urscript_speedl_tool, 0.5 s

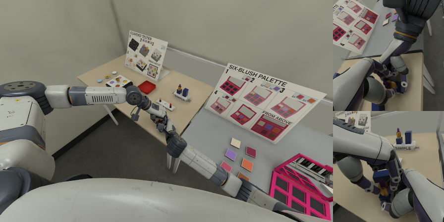R -40 577 339, -64 67 37, 50 0 86, 12, tips 15 28 124, 16 66 125, 7 45 62, -10 43 56, -22 42 51. L -42 537 339, -1 100 0, -100 -1 1, 14, tips 16 -33 124, 24 -61 125, 6 -62 125, -10 -40 64, -21 -39 58. Base. Head 9 52. Camera 594, 0 79 62, 100 0 0

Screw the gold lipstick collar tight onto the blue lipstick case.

speedl(in_tool([0.000, 0.000, 0.000, 0.00, 0.00, 0.00]), a=5) # right
rq_move(255) # right
set_thumb([0.000, 0.000, 0.000]) # right
set_index([0.000, 0.000, 0.000]) # right
set_middle([0.000, 0.000, 0.000]) # right
set_ring([0.000, 0.000, 0.000]) # right
set_little([0.000, 0.000, 0.000]) # right
speedl(in_tool([0.001, -0.001, -0.001, 0.00, -0.01, 1.78]), a=5) # left
rq_move(255) # left
set_thumb([0.001, -0.005, -0.003]) # left
set_index([-0.001, 0.005, -0.002]) # left
set_middle([0.000, 0.004, -0.003]) # left
set_ring([0.001, -0.001, -0.011]) # left
set_little([0.000, 0.000, -0.006]) # left
set_base([0.000, 0.000, 0.000])
set_head([0.00, 0.00])
